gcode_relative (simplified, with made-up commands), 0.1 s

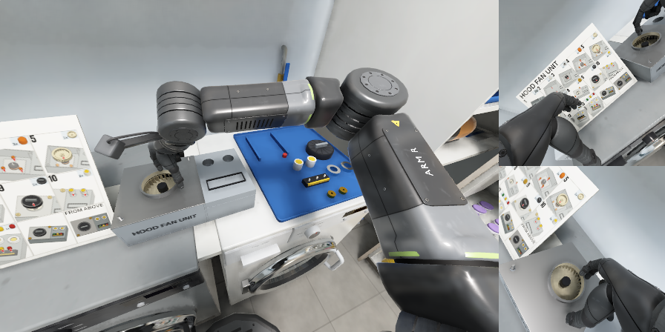R 491 46 131, -1 2 -100, 90 44 0, 75, tips 15 2 125, 24 92 126, 6 93 126, -10 40 66, -21 39 59. L 331 422 204, 0 0 -100, -100 9 0, 96, tips 15 12 123, 21 -106 124, 4 -106 125, -13 -107 122, -28 -104 102. Base. Head -20 35. Camera 143 -27 443, 68 -28 -67, -34 -94 5

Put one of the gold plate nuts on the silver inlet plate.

T1 G91 G1 X-5.8 Y-22.2 Z2.0 A0.0 B-0.1 C1.3 S55.0
T1 M100 (thumb) 0.0 4.4 -0.2
T1 M100 (index) 0.0 -3.3 0.1
T1 M100 (middle) 0.0 -3.9 0.0
T2 G91 G1 X-0.2 Y-0.4 Z0.2
